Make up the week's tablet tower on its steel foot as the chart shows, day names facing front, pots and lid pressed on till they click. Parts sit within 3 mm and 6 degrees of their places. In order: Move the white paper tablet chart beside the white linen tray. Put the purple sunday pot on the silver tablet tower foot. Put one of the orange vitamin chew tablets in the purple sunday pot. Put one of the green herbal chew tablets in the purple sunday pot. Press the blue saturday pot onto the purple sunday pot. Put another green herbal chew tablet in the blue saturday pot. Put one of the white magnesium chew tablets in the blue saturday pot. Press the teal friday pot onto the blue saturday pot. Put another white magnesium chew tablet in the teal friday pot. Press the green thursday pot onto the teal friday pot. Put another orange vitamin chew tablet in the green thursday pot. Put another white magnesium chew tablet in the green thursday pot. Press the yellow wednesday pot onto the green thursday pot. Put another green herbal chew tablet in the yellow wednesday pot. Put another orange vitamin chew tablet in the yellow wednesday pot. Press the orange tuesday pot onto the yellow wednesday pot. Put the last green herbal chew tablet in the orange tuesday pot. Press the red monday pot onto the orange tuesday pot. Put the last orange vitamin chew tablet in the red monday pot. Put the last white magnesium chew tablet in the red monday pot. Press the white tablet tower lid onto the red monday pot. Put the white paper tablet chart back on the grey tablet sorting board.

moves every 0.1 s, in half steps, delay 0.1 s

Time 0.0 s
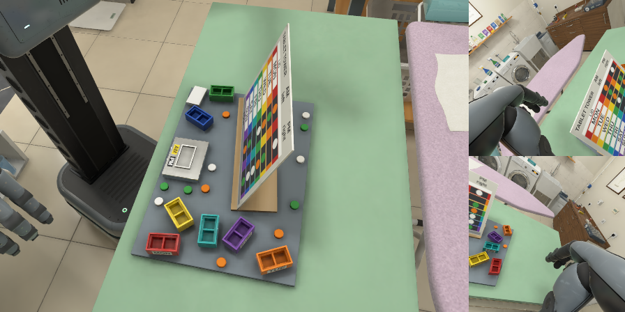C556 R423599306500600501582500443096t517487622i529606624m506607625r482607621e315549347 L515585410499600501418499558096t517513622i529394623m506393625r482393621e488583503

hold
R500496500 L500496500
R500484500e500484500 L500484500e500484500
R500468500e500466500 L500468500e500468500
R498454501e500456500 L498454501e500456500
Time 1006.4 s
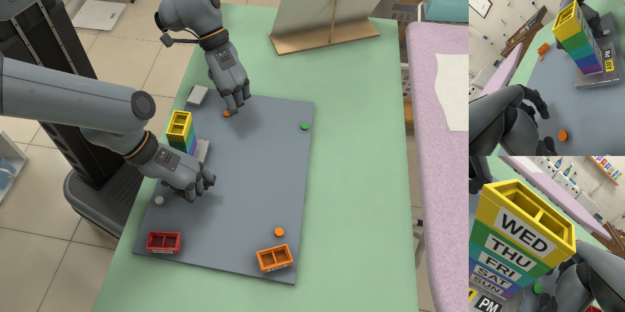C556 R467659343499600498595500470015t517525608i526568609m506544575r487540567e396545321 L488656394508600505453500588015t517476607i526432609m506456575r487459567e468616504

R501464502
R500482500
hold
hold
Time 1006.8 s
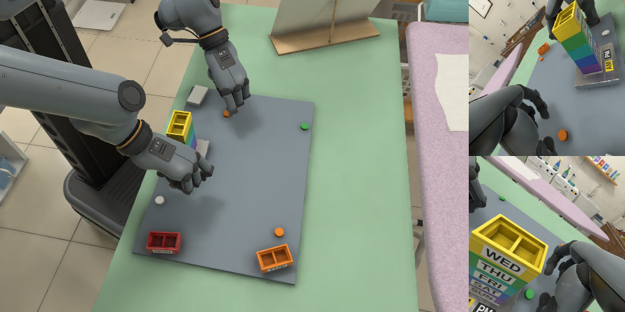C556 R467653343500600500595500470015t517525608i526568609m506544575r487540567e392538321 L488656394508600505453500588015t517476607i526432609m506456575r487459567e468616504

hold
R500516500495500503500
R501536502490500503500
R501550502490500503500
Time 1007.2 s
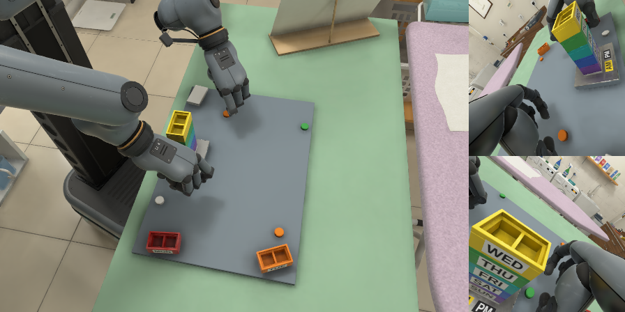C556 R467655343499600498595501470015t517525608i526568609m506544575r487540567e393539321 L488656394508600505453500588015t517476607i526432609m506456575r487459567e468616504

R501554502490500503500
R501544502491500501500
R498530501
R498520501497500499500
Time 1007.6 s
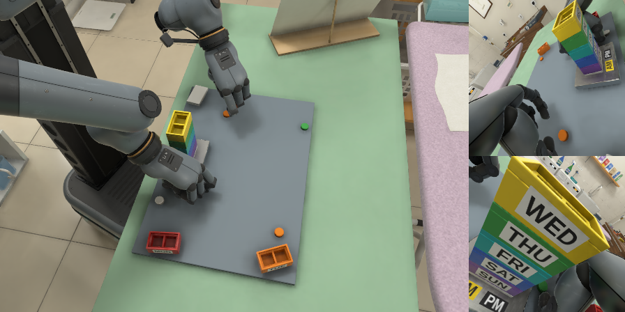C556 R467665343497600492595500470015t517525608i526568609m506544575r487540567e398547322 L489656394508600505453500588015t517476607i526432609m506456575r487459567e468616504

R498514501498500501500
R498510501
hold
hold
R497494499506500499500
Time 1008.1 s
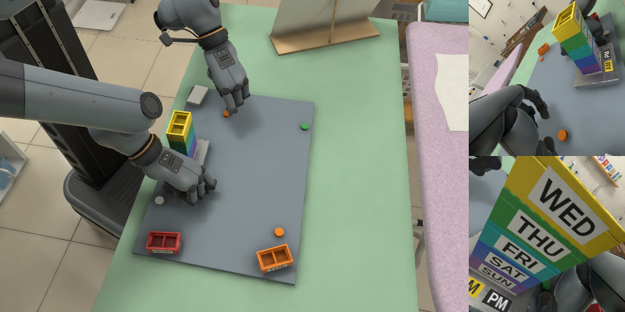C556 R467666343497600491595500470014t517525607i526568608m506544575r487540567e399549322 L488656394508600505453500588015t517476607i526432609m506456575r487459567e468616504

R497476499511498498500
R501452497512498497500e475460496
R499438498511500496500e475448501
R498444501e481456504
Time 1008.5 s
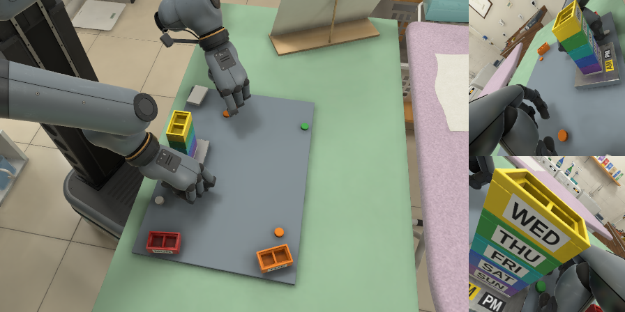C556 R467662343499600497596501471015t517524608i526568609m506544575r487540567e396545321 L488656394508600505453500588015t517476607i526432609m506456575r487459567e468616504

R499462503e489468504
R502482499e494486501
hold
hold
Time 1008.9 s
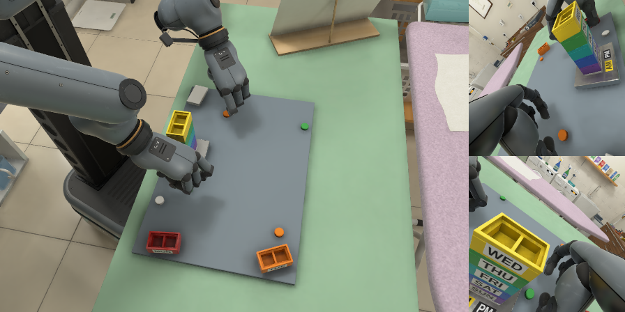C556 R467653343500600500596500470015t517524608i526568609m506544575r487540567e392538321 L488656394508600505453500588015t517476607i526432609m506456575r487459567e468616504

hold
R499516503497500502500
R499534503492500502500
R499548503490500503500
